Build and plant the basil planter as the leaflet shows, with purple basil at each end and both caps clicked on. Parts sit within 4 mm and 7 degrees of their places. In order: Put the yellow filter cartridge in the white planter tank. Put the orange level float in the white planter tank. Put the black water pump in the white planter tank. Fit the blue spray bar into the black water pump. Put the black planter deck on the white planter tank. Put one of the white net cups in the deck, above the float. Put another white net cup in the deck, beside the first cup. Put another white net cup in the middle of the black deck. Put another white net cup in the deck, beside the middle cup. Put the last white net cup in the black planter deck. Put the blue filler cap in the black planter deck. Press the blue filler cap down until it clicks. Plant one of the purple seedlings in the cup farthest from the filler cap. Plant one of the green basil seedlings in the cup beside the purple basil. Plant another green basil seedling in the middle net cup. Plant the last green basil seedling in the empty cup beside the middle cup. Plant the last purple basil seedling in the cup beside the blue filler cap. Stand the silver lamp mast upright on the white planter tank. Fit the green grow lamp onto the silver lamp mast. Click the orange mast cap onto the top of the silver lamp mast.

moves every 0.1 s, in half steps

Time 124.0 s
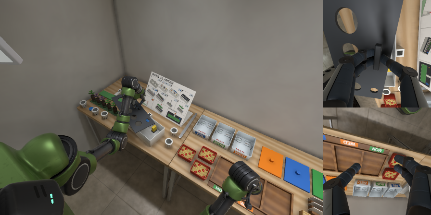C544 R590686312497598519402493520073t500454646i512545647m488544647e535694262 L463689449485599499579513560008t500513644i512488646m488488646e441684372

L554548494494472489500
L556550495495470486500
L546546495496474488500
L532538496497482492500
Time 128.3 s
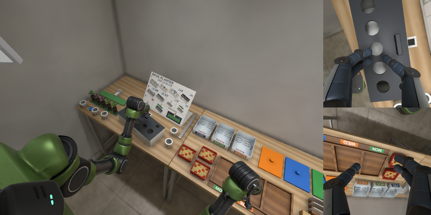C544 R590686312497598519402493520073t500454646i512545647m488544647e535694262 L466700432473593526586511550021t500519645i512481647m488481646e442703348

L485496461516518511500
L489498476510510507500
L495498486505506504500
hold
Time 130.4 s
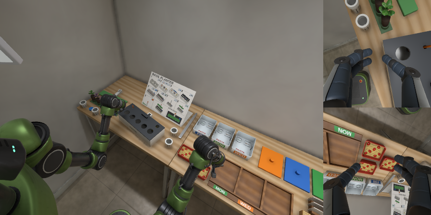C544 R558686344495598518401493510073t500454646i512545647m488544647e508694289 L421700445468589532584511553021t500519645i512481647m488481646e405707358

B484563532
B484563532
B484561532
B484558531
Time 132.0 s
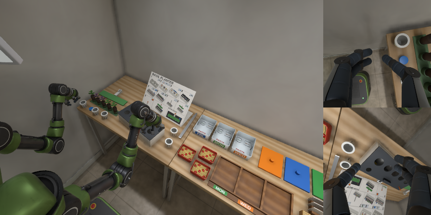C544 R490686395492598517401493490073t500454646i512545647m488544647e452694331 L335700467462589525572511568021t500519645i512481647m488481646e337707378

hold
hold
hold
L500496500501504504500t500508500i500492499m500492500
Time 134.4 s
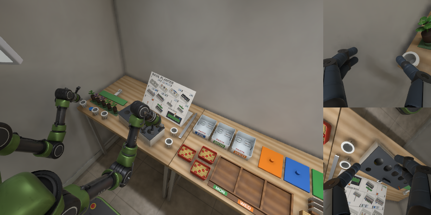C544 R490686395492598517401493490073t500454646i512545647m488544647e452694331 L332693484449539576565576505083t500551645i512451646m488451646e339710372

L506492518499536536500
L508492517499536536500
L508494517499536536500
L509494516499536536500
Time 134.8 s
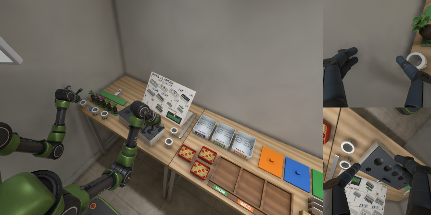C544 R490686395492598517401493490073t500454646i512545647m488544647e452694331 L333692488458530586549587494083t500551645i512451646m488451646e338710371

L509496516497536535500
L511496514497536535500
L511496514497536535500
L513496513497536535500
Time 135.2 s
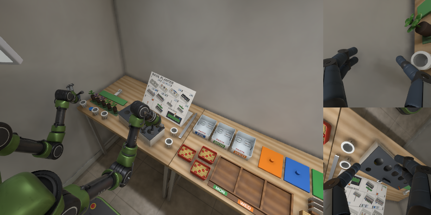C544 R490686395492598517401493490073t500454646i512545647m488544647e452694331 L335692491471525592529594484083t500551645i512451646m488451646e338710371

L513498513497536535500
L511498512497536535500
L511500512497536535500
L513500510495536534500
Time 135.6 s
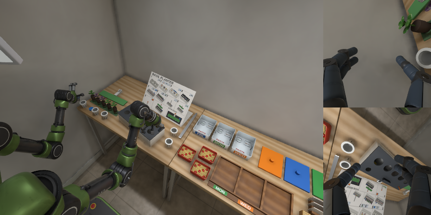C544 R490686395492598517401493490073t500454646i512545647m488544647e452694331 L337692493485522596507598479083t500551645i512451646m488451646e337710372

L514502509494536535500
L513502507494536535500
L513502507494538535500
L510504507494538535500
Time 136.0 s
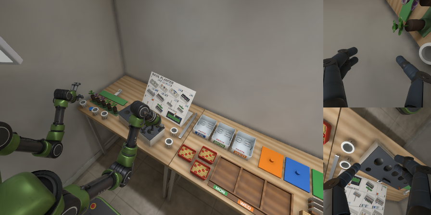C544 R490686395492598517401493490073t500454646i512545647m488544647e452694331 L340692495500524597484596477083t500551645i512451646m488451646e336709373

L512504506494536535500
L512506506493536533500
L511506504491536534500
L511506504491536534500
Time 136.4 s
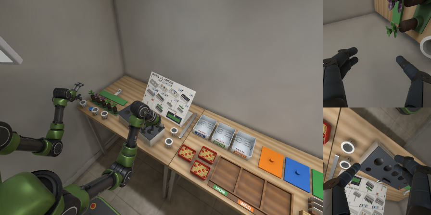C544 R490686395492598517401493490073t500454646i512545647m488544647e452694331 L342694496515529595461590479083t500551645i512451646m488451646e336709375

L510508503491536534500
L510508503491536534500
L508508501491536534500
L508508501491536534500
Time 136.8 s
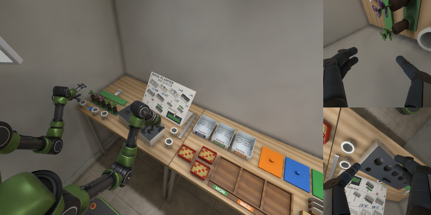C544 R490686395492598517401493490073t500454646i512545647m488544647e452694331 L344695497527537589441580484083t500551645i512451646m488451646e335707378

L507510500490538533500
L507510500490538533500
L506510498488536534500
L506510498488536534500
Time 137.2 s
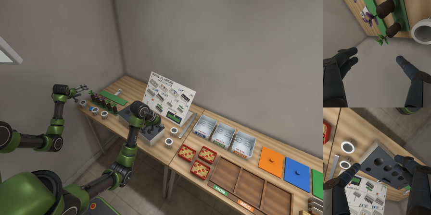C544 R490686395492598517401493490073t500454646i512545647m488544647e452694331 L345698497536548580426567494083t500551645i512451646m488451646e335706381

L505510496488536534500
L503510498487536532500
L502512496487536532500
L501510494487536532500
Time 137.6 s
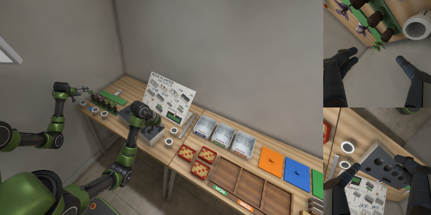C544 R490686395492598517401493490073t500454646i512545647m488544647e452694331 L346700497541560568415552506083t500551645i512451646m488451646e335703385

L501510494487536532500
L498510494487536532500
L498508494487536532500
L498510494485536534500
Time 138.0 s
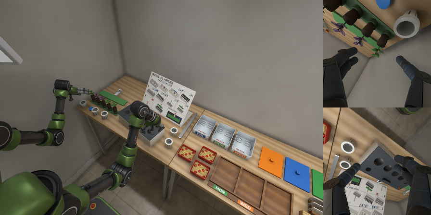C544 R490686395492598517401493490073t500454646i512545647m488544647e452694331 L346702496542572555409537520083t500551645i512451646m488451646e335701388

L496510495485536534500
L495508494484536532500
L492508493484536532500
L492508493484536532500
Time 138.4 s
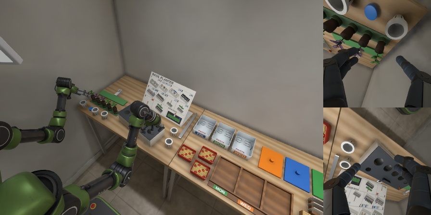C544 R490686395492598517401493490073t500454646i512545647m488544647e452694331 L345704495537583541410523536083t500551645i512451646m488451646e336698392

L491508494484536532500
L491508494483536531500
L490504493483536531500
L490504493481536532500
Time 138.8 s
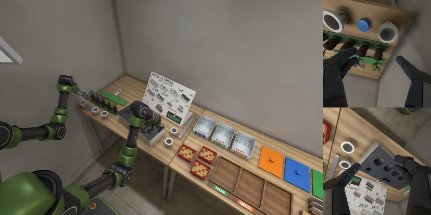C544 R490686395492598517401493490073t500454646i512545647m488544647e452694331 L343706495529592526415512552083t500551645i512451646m488451646e337696396

L488504494483536533500
L488502494481536532500
L487504493481534532500
L486500495483534531500
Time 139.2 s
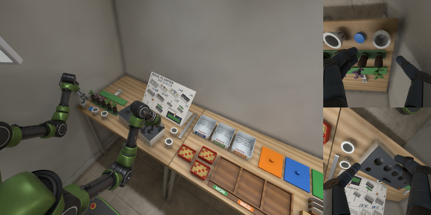C544 R490686395492598517401493490073t500454646i512545647m488544647e452694331 L341707494516598512426504567083t500551645i512451646m488451646e339693399

L486502495482532529500
L486500495485528524500
L490498497489522518500
L495498496494514512500
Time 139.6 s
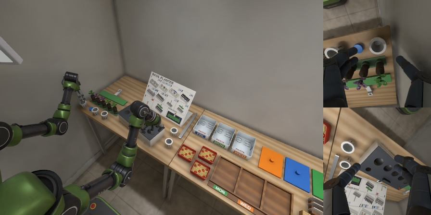C544 R490686395492598517401493490073t500454646i512545647m488544647e452694331 L339708493503600502437500578083t500551645i512451646m488451646e340691401

hold
hold
hold
hold
L500518497t500494500i500505500m500505500
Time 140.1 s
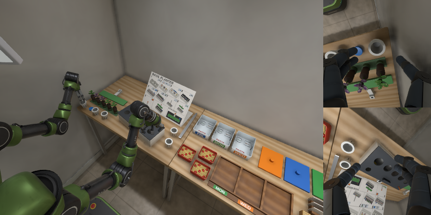C544 R490686395492598517401493490073t500454646i512545647m488544647e452694331 L338708493500600501440500580083t500551645i512451646m488451646e340690401

L502540496498500501500
L502562496i500506500m500505500
L503570498t500495500i500505500m500505500
L500564497t500495500i500505500m500505500
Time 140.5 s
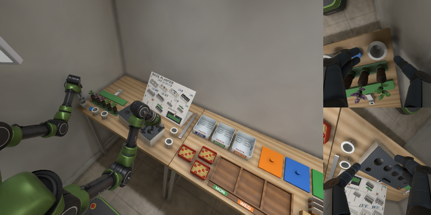C544 R490686395492598517401493490073t500454646i512545647m488544647e452694331 L338716493499600500440500580072t500545645i512456646m488456646e340692399

L500552497t500495500i500505500m500505500
L500534497t500495500i500505500m500505500
Lt500495500i500505500m500505500
Lt500495500i500505500m500505500
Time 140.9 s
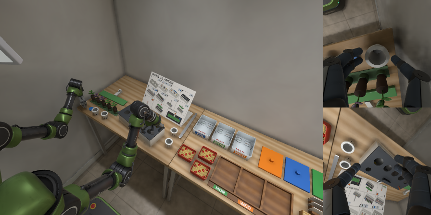C544 R490686395492598517401493490073t500454646i512545647m488544647e452694331 L338723493499600500440500580060t500539645i512462646m488461646e340694397

Lt500495500i500505500m500505500
Lt500495500i500505500m500505500
Lt500495500i500505500m500505500
Lt500495500i500505500m500505500
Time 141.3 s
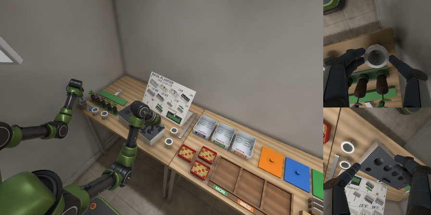C544 R490686395492598517401493490073t500454646i512545647m488544647e452694331 L339723493499600500440500580049t500533646i512467647m488467647e340694397

Lt500499500i500501500m500501500
Lt500496499i500502499m500502499
Lt500493498i500505499m500505499
Lt500491498i500507499m500507499
hold
L500494497m500508499
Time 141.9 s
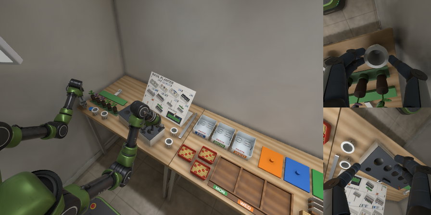C544 R490686395492598517401493490073t500454646i512545647m488544647e452694331 L339723493499600500440500580047t500532645i512468646m488467646e340694397

L500478497i500507499
L502456496500502500500m500507499
L512426493500506500500
L526400488500510500500
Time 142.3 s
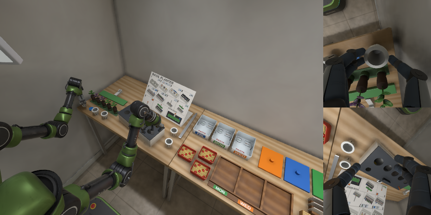C544 R490686395492598517401493490073t500454646i512545647m488544647e452694331 L339718493499600500441500580047t500532645i512468646m488467646e340693398

L550386480500514500500
L574384471500518500500
L598394463500518500500
L614408456500518500500
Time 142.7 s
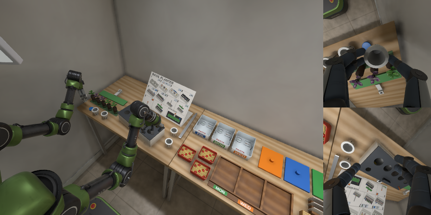C544 R490686395492598517401493490073t500454646i512545647m488544647e452694331 L349701490499600500448500585047t500532645i512468646m488467646e345690401

L625424453499518498500
L632436449499520498500
L637448449499520498500
L641456448500518500500
